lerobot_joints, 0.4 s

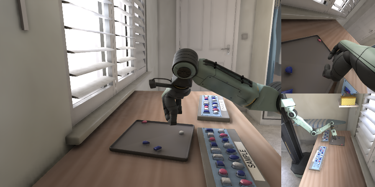R joints -22 31 86 -41 -112 73, 663 105 50, 0 0 -100, 37 -93 0, 10, tips 22 35 129, 24 77 131, 8 52 89, -14 49 79. Torso joints 533. Base. Camera 534 831 333, 31 -93 -22, -95 -31 -3
{"j1.pos": -22.3, "j2.pos": 30.7, "j3.pos": 86.4, "j4.pos": -40.6, "j5.pos": -111.8, "j6.pos": 73.0, "grip.pos": 9, "thumb_x.pos": 22.2, "thumb_y.pos": 35.4, "thumb_z.pos": 128.9, "index_x.pos": 23.8, "index_y.pos": 77.3, "index_z.pos": 130.6, "middle_x.pos": 7.9, "middle_y.pos": 52.0, "middle_z.pos": 89.3, "ring_x.pos": -13.5, "ring_y.pos": 48.5, "ring_z.pos": 79.4, "t1.pos": 533.1, "forward.pos": 0.0, "left.pos": 0.0, "turn_left.pos": 0.0}

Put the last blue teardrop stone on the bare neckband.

{"j1.pos": -27.0, "j2.pos": 41.4, "j3.pos": 65.1, "j4.pos": -38.9, "j5.pos": -107.0, "j6.pos": 84.9, "grip.pos": 9, "thumb_x.pos": 22.2, "thumb_y.pos": 34.4, "thumb_z.pos": 129.3, "index_x.pos": 23.8, "index_y.pos": 77.3, "index_z.pos": 130.6, "middle_x.pos": 7.9, "middle_y.pos": 52.0, "middle_z.pos": 89.4, "ring_x.pos": -13.5, "ring_y.pos": 48.7, "ring_z.pos": 79.0, "t1.pos": 533.1, "forward.pos": 0.1, "left.pos": 0.0, "turn_left.pos": 0.0}
